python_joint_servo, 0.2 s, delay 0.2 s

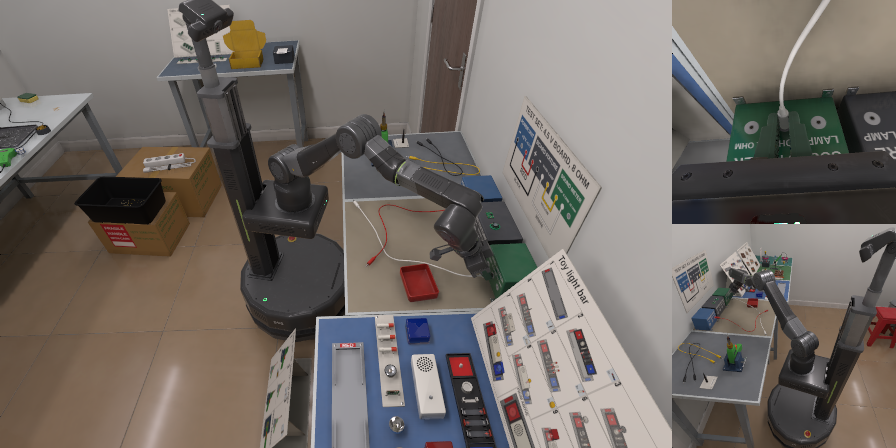R joints 30 62 30 24 65 -49, 764 -383 850, 52 12 -85, -23 97 0, 10. Torso joints 304. Base. Camera 562 -1129 1699, -21 70 -68, 97 23 -6
arm.servo_j([0.524, 1.079, 0.531, 0.412, 1.137, -0.857])
arm.gripper.move(0.010)
torso.move(0.304)
base.move(0.000, 0.000, 0.000)

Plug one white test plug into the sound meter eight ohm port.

arm.servo_j([0.524, 1.081, 0.526, 0.413, 1.138, -0.856])
arm.gripper.move(0.026)
